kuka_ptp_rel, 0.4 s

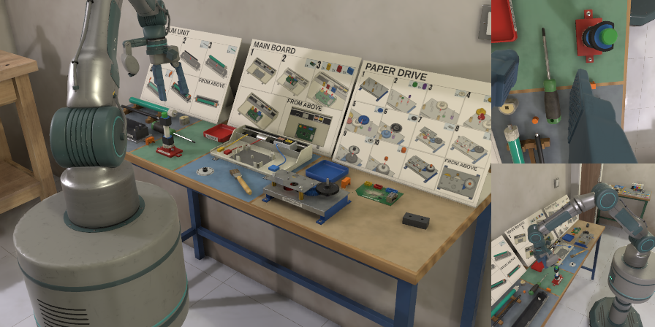R joints -15 40 83 -4 65 -30, 612 137 161, -12 -10 -99, -73 69 2, 55. Torso joints 219. Base. Camera -819 -651 741, 83 31 -46, 32 -94 -6

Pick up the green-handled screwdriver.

PTP_REL {A1 -3.22, A2 7.21, A3 -4.75, A4 2.26, A5 -7.76, A6 -11.49}
